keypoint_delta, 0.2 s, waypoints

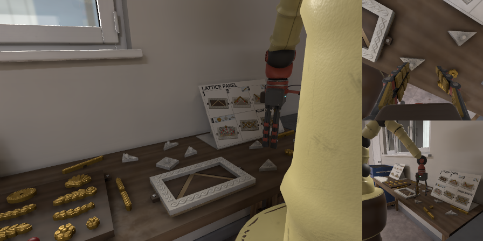R 308 264 644, -1 100 0, 57 0 82, 67. Base. Camera 1160, -1 27 96, 100 5 0

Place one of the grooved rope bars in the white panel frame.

R586518508543501523460500478 B500500500
